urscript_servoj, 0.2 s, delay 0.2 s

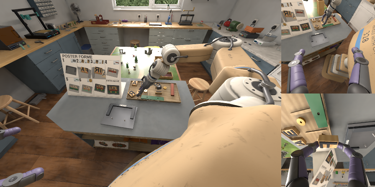R joints 92 72 -98 120 -56 -12 14, 413 -345 92, 42 23 -88, -48 88 0, 45, tips 0 -31 146, 0 30 146. L joints 96 52 -45 144 -64 23 -135, 262 86 346, 12 -76 -63, -95 -28 16, 126, tips 0 75 146, 0 -74 147. Torso joints 517. Base. Head -42 47. Camera 79 -55 546, 51 -46 -73, -67 -74 0
servoj([1.6044, 1.2631, -1.7184, 2.0874, -0.9743, -0.2084, 0.2507]) # right
rq_move(165) # right
set_thumb([0.000, -0.031, 0.146]) # right
set_index([0.000, 0.030, 0.146]) # right
servoj([1.6750, 0.8995, -0.7786, 2.5145, -1.1196, 0.4029, -2.3510]) # left
rq_move(0) # left
set_thumb([0.000, 0.075, 0.146]) # left
set_index([0.000, -0.074, 0.147]) # left
set_torso([0.517])
set_base([0.000, 0.000, 0.0000])
set_head([-0.7329, 0.8161])

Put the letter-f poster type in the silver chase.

servoj([1.5574, 1.0515, -1.7193, 2.2270, -0.9927, -0.3555, 0.4287]) # right
rq_move(195) # right
set_thumb([0.000, -0.019, 0.143]) # right
set_index([0.000, 0.014, 0.142]) # right
servoj([1.6742, 0.9003, -0.7783, 2.5159, -1.1188, 0.4021, -2.3508]) # left
